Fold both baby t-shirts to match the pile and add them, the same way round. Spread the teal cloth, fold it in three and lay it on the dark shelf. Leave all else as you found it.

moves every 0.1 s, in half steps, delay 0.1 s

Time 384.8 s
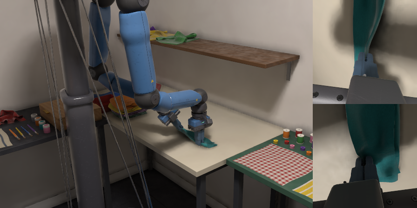C520 R538693627500600500582500557006e483613573 L518685657552581528429559462002e420612675

hold
R500502498500500500490
hold
hold
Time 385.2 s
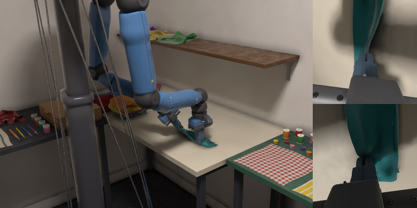C520 R538692627501600500582499557004e483613573 L518685657552581528429559462002e420612675

hold
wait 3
R498498498505500493500
R498490498511500486500
R497486496515500481500 L498498498500498500500
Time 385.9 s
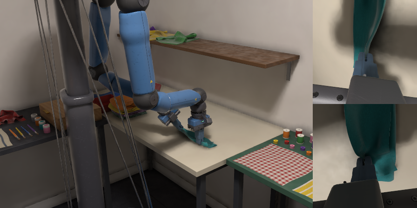C520 R538692627504600503582495557003e482613572 L518685657552581528429559462002e420612675

R498482498516500477500 L498498498500496500500
R497482496517500474500 L498498498500496500500
R498482498517500474500 L500496500500496500500
R498480498516500477500 L500494500500496500500
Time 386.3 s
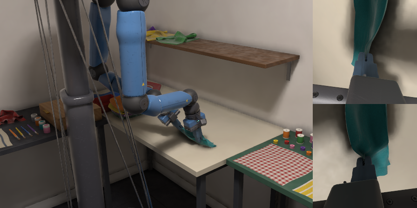C520 R538688627522596515579473554002e473614562 L518685657551581529430559460002e421612675

R500480498516500479500 L500492500500496500500
R502480500515500481500 L502486502500496500500
R502478502511500484500 L504480501500496500500
R503476504509500486500 L502476502500496500500
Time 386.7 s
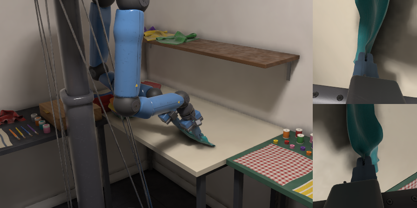C520 R538684627536590525574457551002e466612554 L518683657550581530431559458002e421612675

R505476503509500486500 L503476504500494500500
R505476503510500488500 L503478504
R505478505508500488500 L502478502500496500500
R505484503504500491500 L500484502
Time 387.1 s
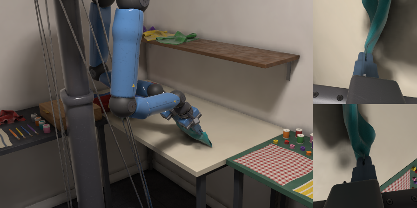C520 R539678627546583532569444547002e463611549 L519677657549581532433559455002e421612675

R502490502503500495500 L502490502
hold
hold
hold
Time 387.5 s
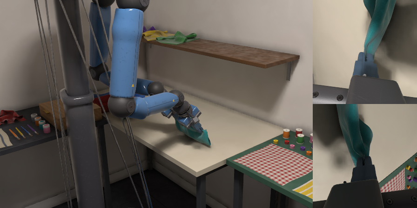C520 R539676628548581533567441546002e462611548 L519675658549581533433559455002e421612675

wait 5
R505490503 L505490503
R510478508502500498500 L509478506502498500500
R517462515 L516462511502498498500
R524450520502500498500 L523450516
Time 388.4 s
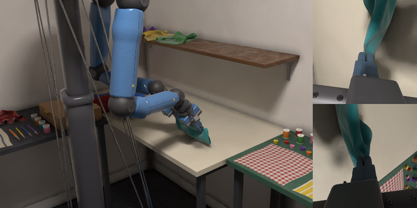C520 R540674629549581534566441546002e462611549 L520673658549581533433559455002e421612674

R529438521502498498500 L529440521504498497500
R531432523503498495500 L530432521503498495500
R529430523503498495500 L528430519503498495500
R527430521503498495500 L526430519503498495500
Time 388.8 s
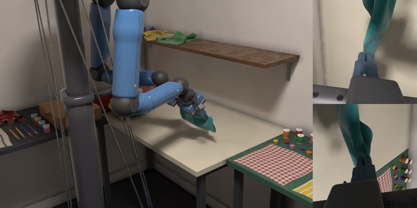C520 R546663633550579535565439545002e465612552 L525662662550579535435561455002e423612672

R526430519503500495500 L526430517503498495500
R524428518503500495500 L521428516503498495500
R522424518503500495500 L521424516505500495500
R521420516503498495500 L521422516505500495500
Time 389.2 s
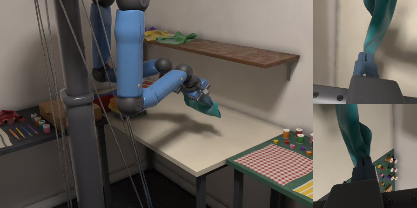C520 R552645638552576538562435544002e468613557 L532644666553577537438564455002e426613670

R521420516505498495500 L521420516505498495500
R521418514505500493500 L521418514505498495500
R521420512505500493500 L519420513505498493500
R517422513505498493500 L515422513505498493500
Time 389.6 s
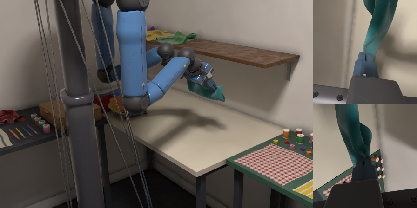C520 R557627641555573540559432543002e474614563 L537626670555573540441568458002e433614667

R514424511505498493500 L512424512505498493500
R512428510505500493500 L512426508505500493500
R510428508505500493500 L511428506507500493500
R510430508507500493500 L509430506507500493500
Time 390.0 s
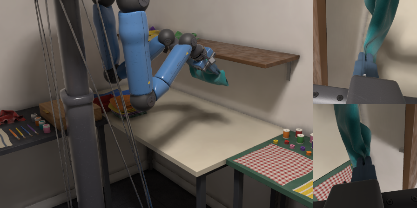C520 R561610644559568543555427541002e480614570 L540609672559569543445573460002e441614665

R510432508507500493500 L509432506507500493500
R510434508505500493500 L510434508505500493500
R512436508503500495500 L512438510503500493500
R514438509503500495500 L514440511
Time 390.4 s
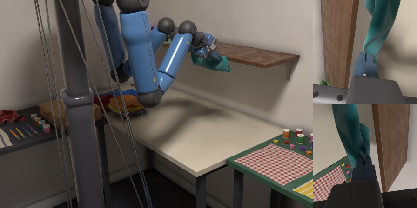C520 R563595645562563546551423538002e486613576 L542593674563563545449577463002e450613662

R519442515 L519440515
R526442519 L526440517502498500500
R533442524 L533444522
R538446527 L538448527
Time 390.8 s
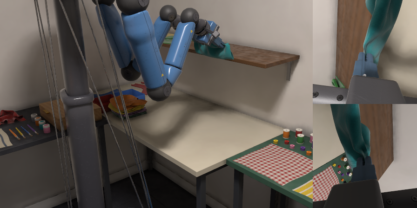C520 R567581648563561547549421537002e496609587 L546580677564562546450579464002e464609660

R540458529 L541458531
R543472532 L543472532
R546486536500500500500 L546486536500500500500
R550494539498500502500 L552494539498502500500
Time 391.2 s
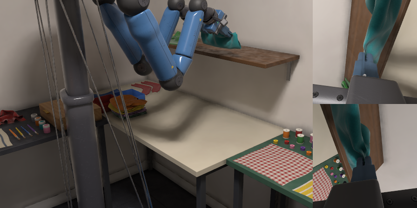C520 R576572655563562547550421537002e508602597 L555571683563562547450579464002e478604661

R557498544497500505500 L557498544496500503500
R562500545497500505500 L562500545495500505500
R559500543497500505500 L559500542495500505500
R552500539497500505500 L552500539497500505500
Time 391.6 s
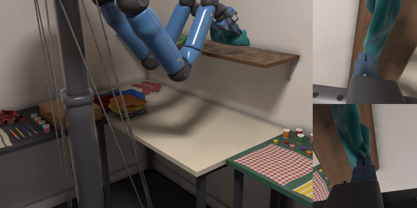C520 R587571663561564546552423538002e516595604 L566570692562564546449577462002e487598666

R543502532496500503500 L543502532497500505500
R534504528498500502500 L534504526
R531508525498500502500 L531508525498502502500
R531512523498500502500 L531512523496502503500
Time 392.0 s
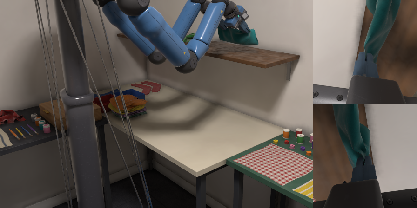C520 R599572672559568544555427540002e523589609 L579571701559568544445573460002e494593671

R529514521498500502500 L529514521496500503500
R524514518498500502500 L526514517
R517510513498500502500 L517510513500500502500
R510506508 L510506508
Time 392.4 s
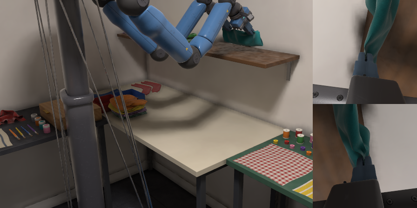C520 R606575677557570543556429541002e526585611 L585574705558570542443571459002e496591674

R503502504
hold
hold
L500500500498500500500
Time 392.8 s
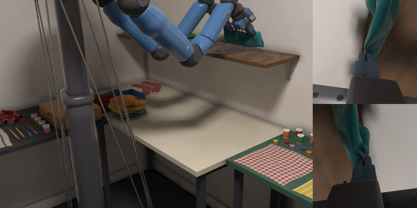C520 R607576678557570542557429542002e527584611 L587575706557570542443571459002e497591674

hold
L500500500
hold
hold
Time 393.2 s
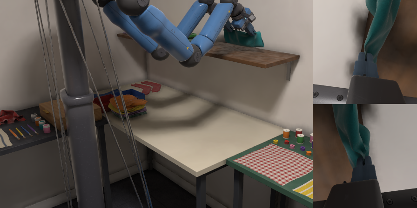C520 R607576678557570542557429542002e527584611 L587575706557571542443571458002e497590674

R500502498 L498504498
R500508498 L498508498
R498514498 L498512498
R498518498 L498516498
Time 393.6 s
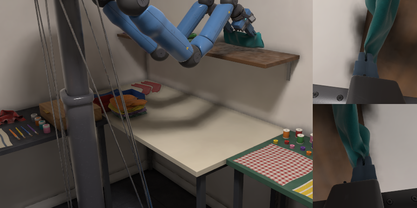C520 R607578678557570542557429542002e527584611 L586577706557571541443571458002e496591674

R495518497 L497518496
R495516497 L495518497
R493514495 L493514495
R491512494 L491510494
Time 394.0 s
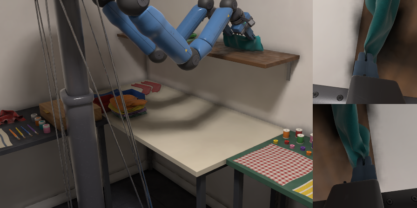C520 R607582677557570542557429542002e525587609 L586581706557571541443571458002e494593674

R488510492 L488510492
R486508491 L486510491
R486510489 L484510489
R486512489 L484510489
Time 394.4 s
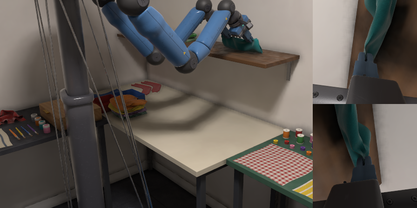C520 R604584676557570542557429542002e523589608 L583583704557571541443571458002e491595673

R484514489 L486514489
R484516489498500502500 L486516489
R486518489 L484518489498500502500
R486518489 L486518489
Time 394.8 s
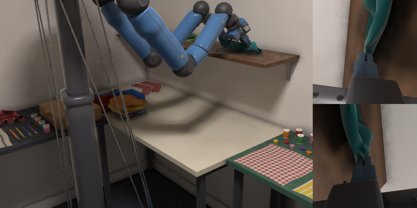C520 R600588673556571542557430542002e520592605 L580587701557571541443571458002e487598671

R488514490 L488514490
R491510494498500502500 L491510494
hold
hold
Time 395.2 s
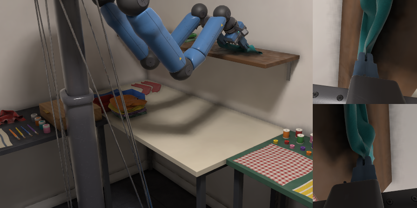C520 R598591671556572541558431543002e517595603 L577590699557572541442570458002e484600670

R500500500 L500500500
hold
hold
R497500496 L496502499500500502500
R495504495 L493506495
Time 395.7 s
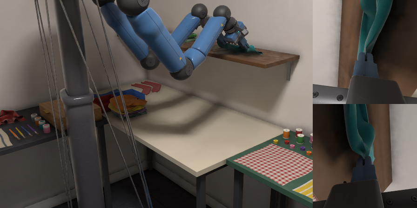C520 R598591671555572541558431543002e517595603 L577590700557572541442570458002e484600670

R490508492 L489508494498500500500
R488510490498500500500 L486510492498500500500
R486510491 L486512491498500502500
R488508490498500502500 L486512491
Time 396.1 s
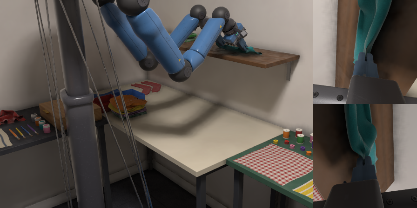C520 R596592670555572541558431543002e516597602 L575592698556572540442569457002e482601670

R490508490 L486510492
R490508490 L488508492498500502500
R490506490498500502500 L489506494
R490504492 L489506494
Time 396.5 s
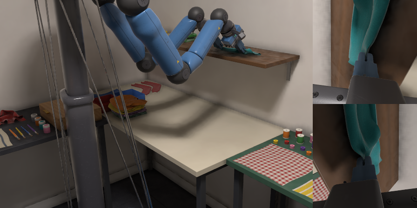C520 R594594668555573540559432544002e514598600 L572594697555574540441568457002e480603669

R493504493 L491506496
R495502495 L493504497
hold
hold
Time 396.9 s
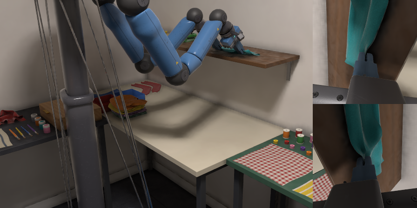C520 R592595666554574540560433544002e513599599 L570595696555574540440567457002e478604669

hold
hold
R498494500500500500528 L500494500498500500528
R498490498 L500488498
R498488498 L498488498
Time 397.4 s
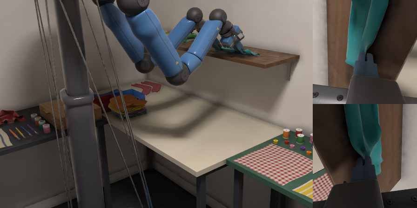C520 R592595666554574540560433544002e513599600 L570595696554574539440567456002e478604669

R498488498 L495490497
R495492497 L495492497
R493496497 L495494497
R493498495 L493498495
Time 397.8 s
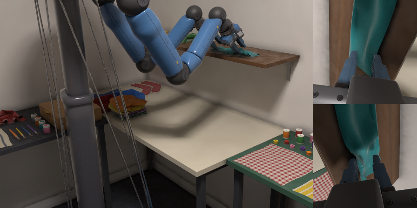C520 R591593665554574540560433544030e514599600 L570593695554574539440567456030e479603669

R491498494 L491500494
R488498490 L488500490
R486500489 L486498489
R484500489 L483498487
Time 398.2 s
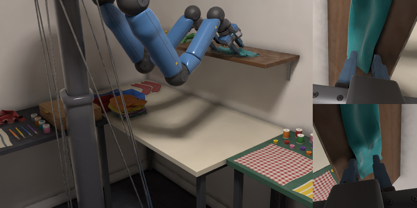C520 R589592664554574540560433544030e512600599 L567592693554574539440567456030e478604668

R484498489 L483498487
R488496490 L486498491
R491496494 L491496494
R495490497 L495490497
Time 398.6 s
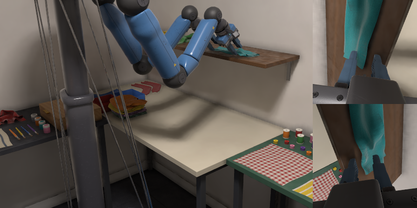C520 R586592661554574540560433544030e510601598 L564592691554574539440567456030e476605667

R500482498 L500482500
R500480500 L500478500
R500482500 L500480500
R500488500 L500488500
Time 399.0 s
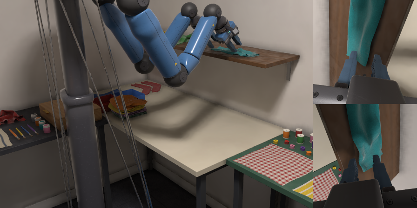C520 R586588661554574540560433544030e511600598 L564588691554574539440567456030e478604667

hold
hold
hold
R508496509498500502500 L508498509500500502500
R518494519497500505500 L520496519499500504500
